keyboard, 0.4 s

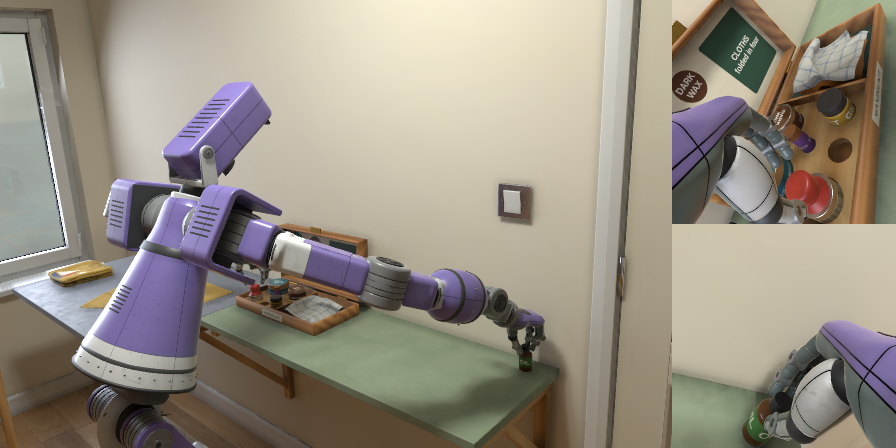R 430 667 1292, 17 97 17, 88 -22 41, 16, tips 15 27 125, 24 58 126, 7 59 126, -10 41 66. L -317 638 1821, 12 98 15, -99 11 9, 42, tips 15 -18 124, 24 -75 126, 7 -75 126, -10 -40 65. Base. Camera 730, -2 24 97, 100 6 0

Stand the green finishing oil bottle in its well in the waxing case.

R> x16 thumb 2 14 -5 index -1 -5 -2 middle -1 -6 -3 ring 0 0 -5 L> r10 x1 ring 0 0 1
